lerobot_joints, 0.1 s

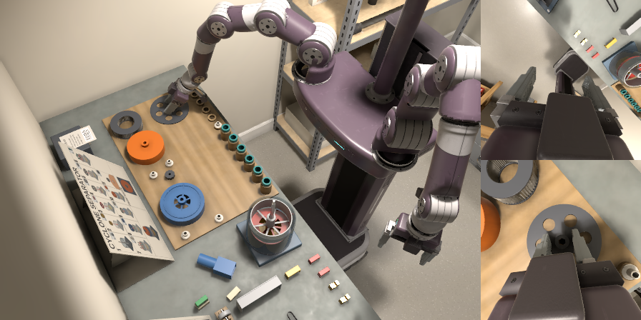R joints 51 65 32 68 -33 -21 15, 427 -568 31, 49 -29 -82, -51 -86 0, 44. L joints 52 2 20 123 0 35 -20, 234 409 321, 0 1 -100, 53 -85 0, 94. Torso joints 850. Base. Camera 806 540 1313, -31 -47 -82, -85 53 1
{"right_j1.pos": 50.7, "right_j2.pos": 65.2, "right_j3.pos": 31.7, "right_j4.pos": 67.5, "right_j5.pos": -33.3, "right_j6.pos": -21.1, "right_j7.pos": 14.7, "right_grip.pos": 47, "left_j1.pos": 52.0, "left_j2.pos": 1.5, "left_j3.pos": 20.3, "left_j4.pos": 123.1, "left_j5.pos": 0.0, "left_j6.pos": 34.6, "left_j7.pos": -20.0, "left_grip.pos": 100, "t1.pos": 849.8, "forward.pos": 0.0, "left.pos": 0.0, "turn_left.pos": 0.0}

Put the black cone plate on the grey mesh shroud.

{"right_j1.pos": 50.9, "right_j2.pos": 65.4, "right_j3.pos": 31.7, "right_j4.pos": 67.5, "right_j5.pos": -33.5, "right_j6.pos": -21.6, "right_j7.pos": 14.9, "right_grip.pos": 47, "left_j1.pos": 52.0, "left_j2.pos": 1.5, "left_j3.pos": 20.3, "left_j4.pos": 123.1, "left_j5.pos": -0.1, "left_j6.pos": 34.6, "left_j7.pos": -19.9, "left_grip.pos": 100, "t1.pos": 849.8, "forward.pos": 0.0, "left.pos": 0.0, "turn_left.pos": 0.0}
